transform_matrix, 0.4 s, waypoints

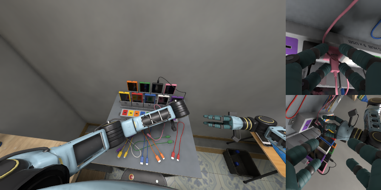R 411 -309 149, 9 97 -21, -58 22 78, 42, tips 19 -29 131, 19 29 131, -19 29 131, -19 -29 131. L 455 -82 60, 33 18 -93, -35 94 6, 14, tips 19 16 131, 19 -15 131, -19 -11 132, -19 17 134. Base. Camera 130 7 621, 66 9 -75, 13 -99 0
right matrix: -0.809 -0.581 0.093 0.411 -0.047 0.223 0.974 -0.309 -0.586 0.783 -0.208 0.149; gripper: 0.042; thumb: 0.019 -0.029 0.131; index: 0.019 0.029 0.131; middle: -0.019 0.029 0.131; ring: -0.019 -0.029 0.131
left matrix: -0.877 -0.349 0.330 0.455 -0.304 0.935 0.181 -0.082 -0.372 0.059 -0.926 0.060; gripper: 0.014; thumb: 0.019 0.016 0.131; index: 0.019 -0.015 0.131; middle: -0.019 -0.011 0.132; ring: -0.019 0.017 0.134
base: 0.000 0.000 0.000

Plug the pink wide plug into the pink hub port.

right matrix: -0.812 -0.577 0.090 0.412 -0.048 0.219 0.975 -0.309 -0.582 0.787 -0.205 0.149; ring: -0.019 -0.030 0.131
left matrix: -0.878 -0.348 0.328 0.454 -0.303 0.935 0.181 -0.082 -0.370 0.060 -0.927 0.057; middle: -0.019 0.005 0.125; ring: -0.019 0.003 0.128
